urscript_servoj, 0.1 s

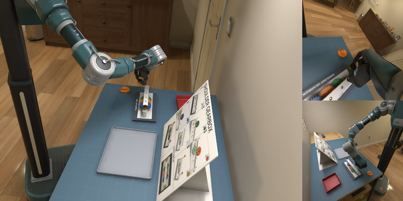R joints 34 44 -48 87 90 -75 -77, 464 -145 90, 0 0 -100, -19 98 0, 9, tips 18 30 106, 19 63 108, 7 45 62, -10 42 56, -22 41 51. Torso joints 826. Base. Camera 85 -1275 801, 30 77 -57, 94 -32 7
servoj([0.6003, 0.7680, -0.8456, 1.5267, 1.5657, -1.3005, -1.3395])
rq_move(231)
set_thumb([0.018, 0.030, 0.106])
set_index([0.019, 0.063, 0.108])
set_middle([0.007, 0.045, 0.062])
set_ring([-0.010, 0.042, 0.056])
set_little([-0.022, 0.041, 0.051])
set_torso([0.826])
set_base([0.000, 0.000, 0.0000])

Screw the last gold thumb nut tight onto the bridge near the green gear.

servoj([0.7551, 0.6360, -0.9251, 1.2946, 1.5893, -1.5485, -1.6979])
rq_move(255)
set_thumb([0.018, 0.036, 0.103])
set_index([0.020, 0.054, 0.104])
set_little([-0.021, 0.041, 0.051])
